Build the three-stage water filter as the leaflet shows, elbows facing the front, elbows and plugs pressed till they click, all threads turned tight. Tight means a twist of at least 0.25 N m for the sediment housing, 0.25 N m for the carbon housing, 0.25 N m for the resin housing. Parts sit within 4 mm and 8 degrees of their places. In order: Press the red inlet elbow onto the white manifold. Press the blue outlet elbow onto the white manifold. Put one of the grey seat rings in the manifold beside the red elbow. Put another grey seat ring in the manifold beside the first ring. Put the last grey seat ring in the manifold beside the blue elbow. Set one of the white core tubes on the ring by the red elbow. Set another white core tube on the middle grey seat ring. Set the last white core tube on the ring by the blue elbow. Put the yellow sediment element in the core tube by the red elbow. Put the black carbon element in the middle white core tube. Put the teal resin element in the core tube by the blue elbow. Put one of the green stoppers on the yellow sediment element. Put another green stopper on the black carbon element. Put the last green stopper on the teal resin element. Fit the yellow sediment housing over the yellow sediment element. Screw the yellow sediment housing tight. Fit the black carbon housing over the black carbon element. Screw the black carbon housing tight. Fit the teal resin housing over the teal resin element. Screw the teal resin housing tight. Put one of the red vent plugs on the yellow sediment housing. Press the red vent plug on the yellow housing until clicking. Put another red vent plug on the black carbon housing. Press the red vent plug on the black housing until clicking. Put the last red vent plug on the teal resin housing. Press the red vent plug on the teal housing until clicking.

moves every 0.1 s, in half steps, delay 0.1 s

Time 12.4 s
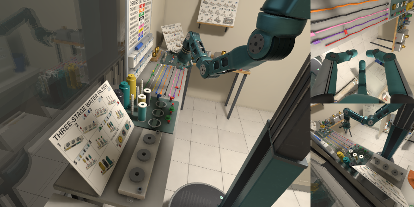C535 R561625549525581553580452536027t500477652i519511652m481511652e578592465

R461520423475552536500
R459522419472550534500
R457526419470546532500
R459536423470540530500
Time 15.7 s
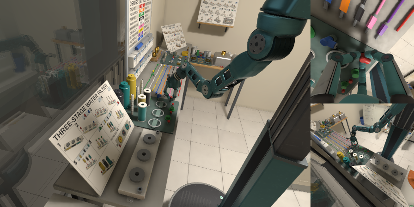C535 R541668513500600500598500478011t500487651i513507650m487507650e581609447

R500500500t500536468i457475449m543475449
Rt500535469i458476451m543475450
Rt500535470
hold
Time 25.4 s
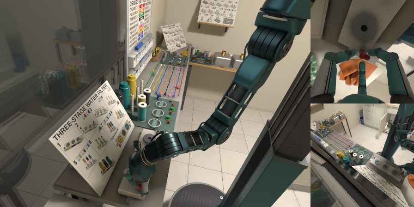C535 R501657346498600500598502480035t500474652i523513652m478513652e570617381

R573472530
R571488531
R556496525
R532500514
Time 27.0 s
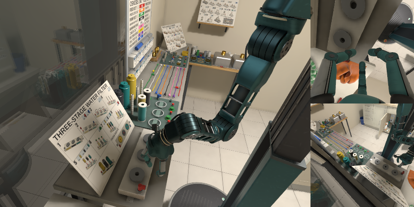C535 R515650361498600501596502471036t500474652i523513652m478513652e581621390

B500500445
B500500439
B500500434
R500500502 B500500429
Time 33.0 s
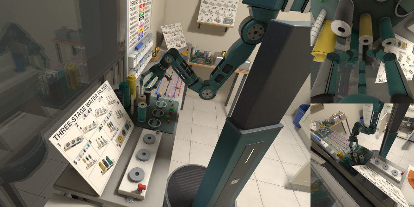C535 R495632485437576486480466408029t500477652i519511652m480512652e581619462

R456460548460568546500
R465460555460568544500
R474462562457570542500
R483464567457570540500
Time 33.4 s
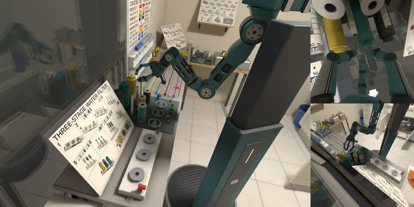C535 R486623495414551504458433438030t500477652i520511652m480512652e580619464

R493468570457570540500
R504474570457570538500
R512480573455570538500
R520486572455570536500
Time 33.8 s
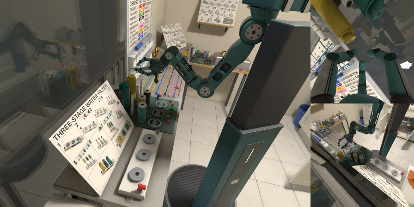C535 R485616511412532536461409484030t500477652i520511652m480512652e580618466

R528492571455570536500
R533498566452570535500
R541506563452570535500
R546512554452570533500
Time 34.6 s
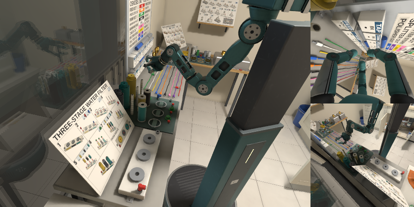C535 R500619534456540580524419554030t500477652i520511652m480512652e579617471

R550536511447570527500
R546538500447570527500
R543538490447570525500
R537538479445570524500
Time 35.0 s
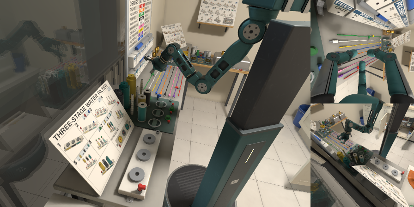C535 R512628536488567573570453554030t500477652i520511652m480512652e579617473

R532538471445568524500
R525540464445568524500
R519542459442568522500
R510548454442568522500
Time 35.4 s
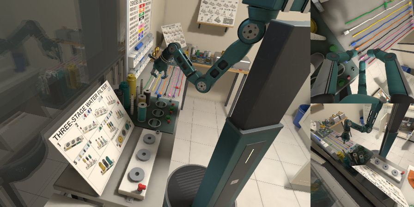C535 R519637529504590544595483526030t500477652i520511652m480512652e579616475

R504556453444564520500
R499568460452554517500
R496574468463540513500
R497568480479524507500
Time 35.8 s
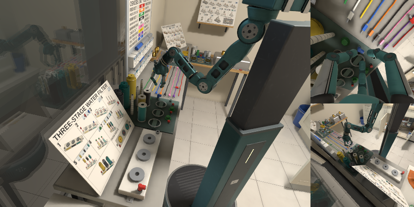C535 R519649520502600507599499488030t500477652i520511652m480512652e582617476

R499554490490510503500
R500530498
hold
R500500500
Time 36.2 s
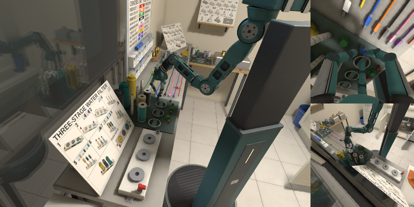C535 R519659518500600500598500481030t500477652i520511652m480512652e585619474

hold
hold
hold
R500520500500502500500
R500540500
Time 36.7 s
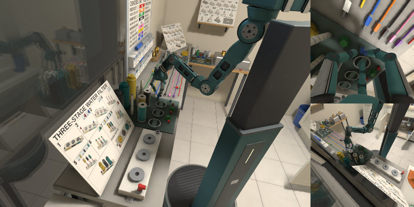C535 R519659518500600500598500481030t500477652i520511652m480512652e585619474

R500548500
R500540500
R500524500
hold
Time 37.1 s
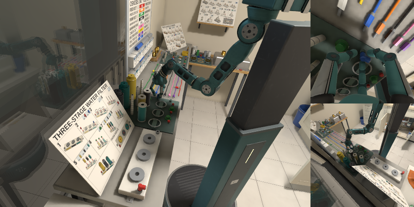C535 R519667518500600500598500480030t500477652i520511652m480512652e586619473

hold
Rt500503500i498499500m502499500
Rt500508500i493496500m507496500
Rt500505499i495497498m505497498
Rt500519490i476486485m524486485
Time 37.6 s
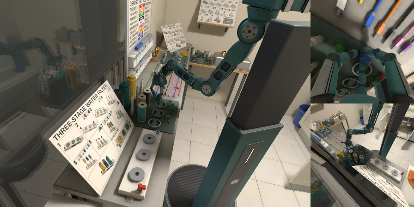C535 R519668518500600500598500480028t500478652i519511652m480511652e587619473

Rt500503500i497499500m502499500
Rt500498501i502501501m498501501
Rt500514493i480488487m520488487
Rt500531477i462478463m538478464
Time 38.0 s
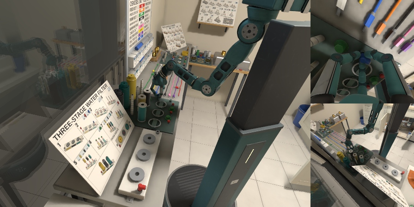C535 R519668518500600500598500480015t500485651i514508652m486508652e587619473

Rt500538467i456475447m544475448
Rt500536469i457475450m543475450
Ri458476451
hold
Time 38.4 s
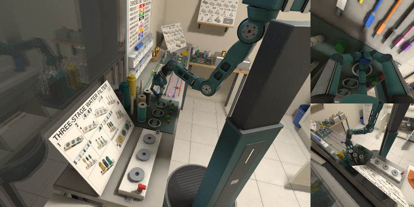C535 R519668518500600500598500480008t500489649i511506649m488507649e587619473

hold
R500484500i458476452
R500464500
R500442502502498500500
R498426502506492499500
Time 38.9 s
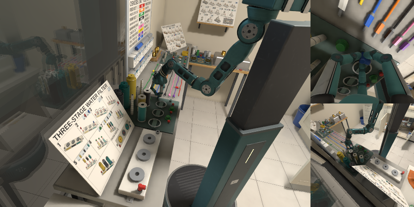C535 R519665518500600500598500480008t500489649i511506649m488507649e586619473

R495408507520474495500
R489400512535456489500
R484412514546442486500
R476432515552434485500
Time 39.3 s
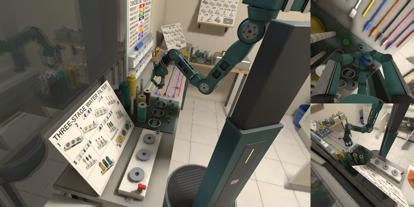C535 R518647520502599514600498496008t500489649i511506649m488507649e582618475

R467450513554430485500
R459458508555428486500
R454462502555428486500
R449466495553428487500
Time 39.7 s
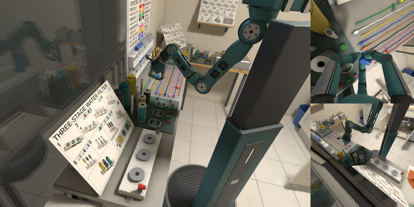C535 R512635523496587550590481540008t500489649i511506649m488507649e578616473

R444466486553428487500
R440466476555428486500
R439464466555428486500
R437464456555428486500
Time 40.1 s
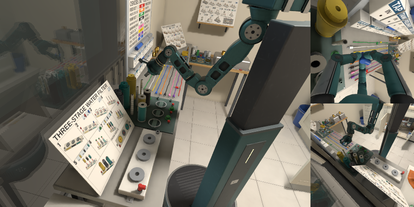C535 R500627521472565571559453566008t500489649i511506649m488507649e577617469

R438466444553428489500
R438468434553426489500
R443470423553426489500
R446474415555426486500
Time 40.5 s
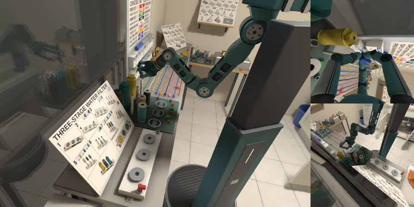C535 R486620510440541569520424562008t500489649i511506649m488507649e578618465

R453480407555428486500
R460484400553426489500
R469490393553426489500
R477496390553426489500
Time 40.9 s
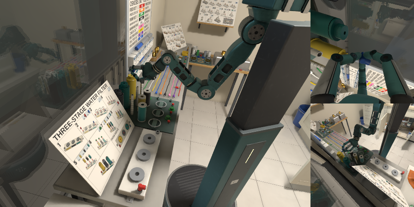C535 R475615491413526542487406531008t500489649i511506649m488507649e578618461

R487502387555426488500
R495508388553428489500
R505514386553428489500
R515520389555426488500t500534471i458477452m543475449
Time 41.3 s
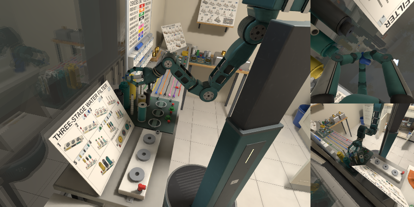C535 R472615467403524504475405483008t500489649i511506649m488507649e579619457

R526526396555426488500
R535530400555426488500
R542534409555428488500
R549536417555428488500
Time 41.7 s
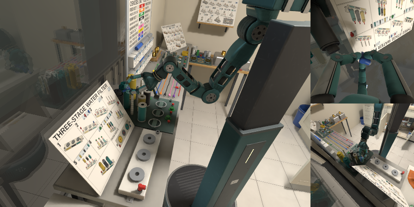C535 R477620444414538467489422439008t500489649i511506649m488507649e581619454

R555538428555428490500
R558540438555428490500
R562542449555428488500
R565540459555428488500
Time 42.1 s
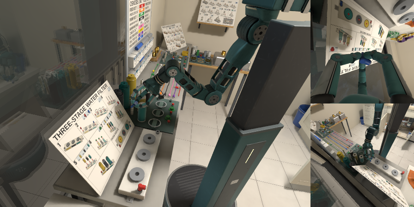C535 R488629428439561449522451416008t500489649i511506649m488507649e583620451

R565540471555428490500
R564538481557428490500
R561538492557430490500
R559538500557430490500
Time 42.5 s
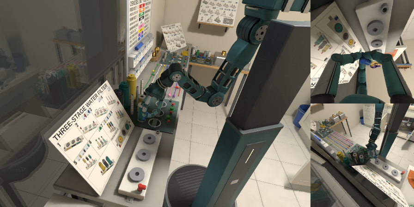C535 R502637422470584455561481423008t500489649i511506649m488507649e585620449

R554540509557432490500
R547540516553436491500i458477452
R535546517546446494500i458477452
R525552517538456495500i458477452
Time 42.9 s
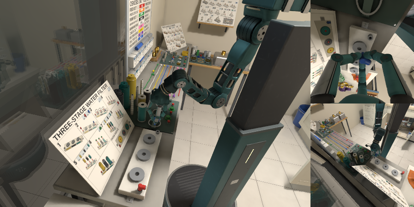C535 R514646424491598483590500457008t500489649i511506649m488507649e588621447

R514550510522474497500i458477452
R507538505510488499500i458477452
R502522502i458477452
Ri458477452
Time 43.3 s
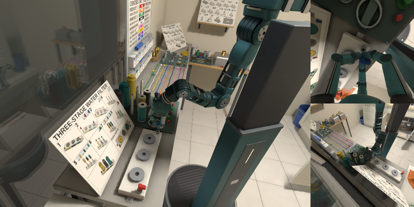C535 R517655426496600500597504477008t500489649i511506649m488507649e593622448

Ri458477453
Ri458477453
Ri458477453
R500504500500502498500i458477453
R498508500i458477453
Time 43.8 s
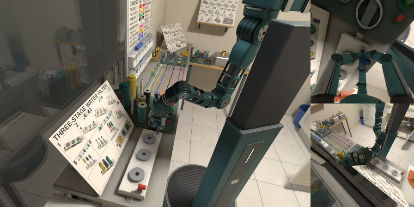C535 R518657427496600500597504478008t500489649i511506649m488507649e593622449

R498514500i458477453
R500516500i458477453
R502518500i458477453
R500516500i458477453
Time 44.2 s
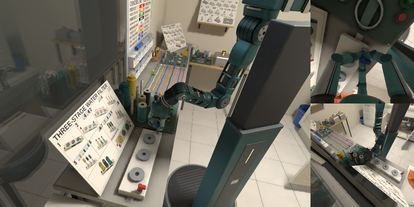C535 R517659427497600500597503477008t500489649i511506649m488507649e594622449

Ri458478453
Rt499534472i458478453
R500500500t499534472i458478453
Rt499534472i458478453
Rt499534472i458478453
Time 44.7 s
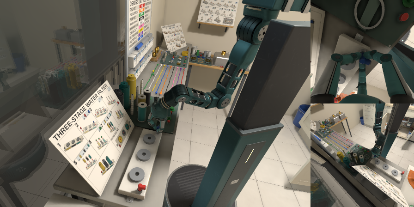C535 R517661426497600500597503477008t500489649i511506649m488507649e594622449

R500504500t499534472i458478453
R500510500498502500500t499534472i458478453
R500514500t499534472i458478453
R500514500t499534472i458478453
R500514500t499534472i458478453
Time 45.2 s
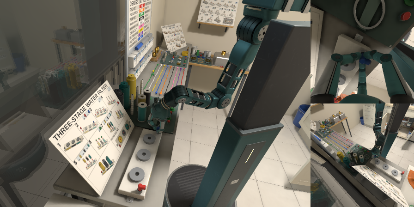C535 R517663426497600499597503476008t500489649i511506649m488507649e595622449

R500518500t499534472i457478453
R500524500t499534472i458478453
R500528500t500535470i458476451m542475451
R500532500
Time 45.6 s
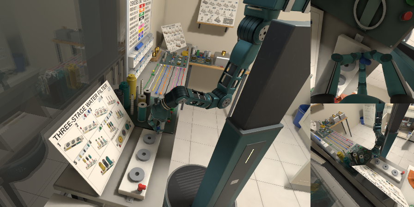C535 R517663427495600499597504476008t500489649i511506649m488507649e595622449

R500536500
R500536500
Rt500534471i458476453m542475453
hold
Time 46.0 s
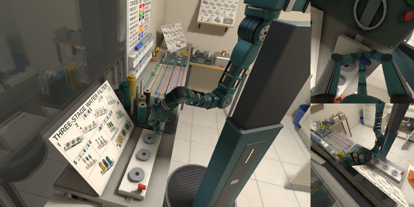C535 R517664427495600499597505476008t500490648i511506648m488507648e595622449

hold
R500526500
R500518500
R500508500
R500502500t500527480i465480467m536479467
R500500500t500510495i486492492m515492492
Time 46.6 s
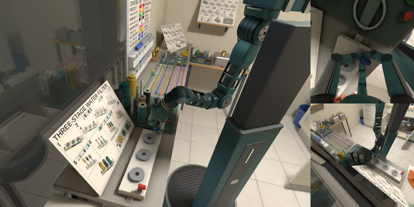C535 R518663427496600499597504476008t500489648i511506648m488507649e595623449

Rt500499500i499500500m501500500
Ri500500499m499500500
Rt500499499i500500499
Rt500499499i501500499m499500499
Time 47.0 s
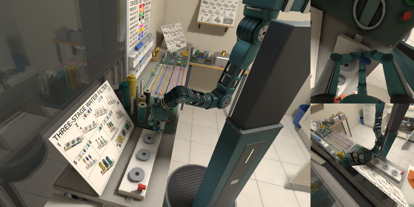C535 R518663427496600499597503476012t500487649i512507650m486508650e595623449

Rt500495501i505503501m496502500
Rt500490502i508505502m493504501
Rt500490503i509505503m492505502
Ri506503502m495503502
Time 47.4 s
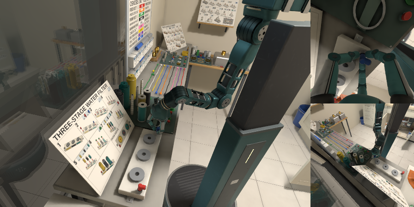C535 R518663427497600499597503476021t500482650i517510650m483510650e595623449

R500498500t500496502
R500482500
R500462502t500495501i504502501m496502501
R499442510500504500500t500490501i509505501m492505501
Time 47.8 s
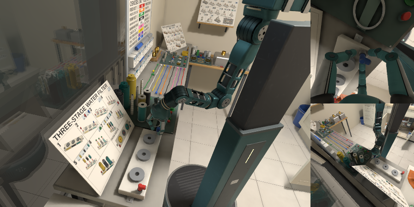C535 R518662427496600499597503476035t500474652i522513652m478513652e595623449

R499432522500512498500t500486500i513507500m487507500
R500442544500524498500t500483500i515509500m485509500
R502460562500534498500t500483500i516509500m484509500
R504478570500538498500t500488500
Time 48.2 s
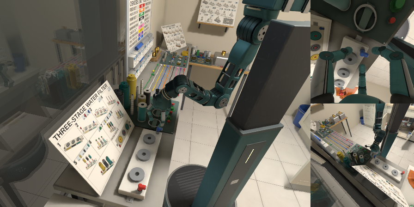C535 R518650431497600499595503468062t500460653i533519652m466519652e591622448

R502486570500538498500
R502492570500538498500
R502496570502538498500
R503500568502538498500
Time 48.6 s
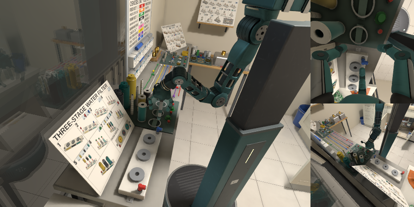C535 R518646446498600499583501444086t500448653i544526653m456526653e589622451

R503504568500538498500
R503510568500538498500
R504518570502538498500
R501530568502538498500
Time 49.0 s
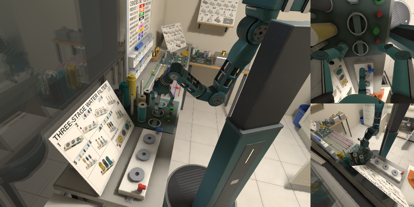C535 R519647460499600499565500424086t500448653i545526653m455526653e588621453

R501544566502538500500
R501560554502532500500
R503570540502522500500
R501564524500512500500
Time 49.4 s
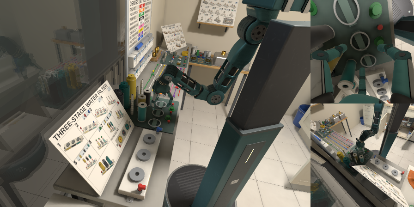C535 R519656473500600500543500410086t500448653i545526653m455526653e588621456

R502550512500506500500
R500528502
hold
hold
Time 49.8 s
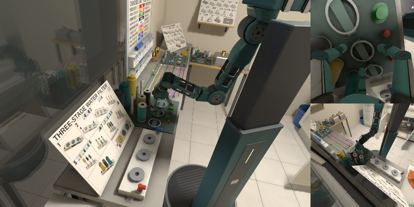C535 R519666476500600500537500407086t500448653i545526653m455526653e590622456

R500500500
R500502500
R500514500
R500528500
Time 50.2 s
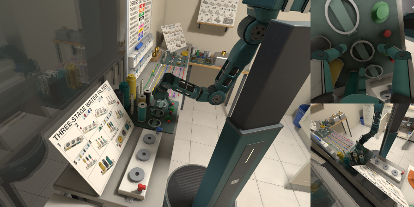C535 R519667476500600500537500407086t500448653i545526653m455526653e590622456

R502532500
R502528500
R500516500
hold
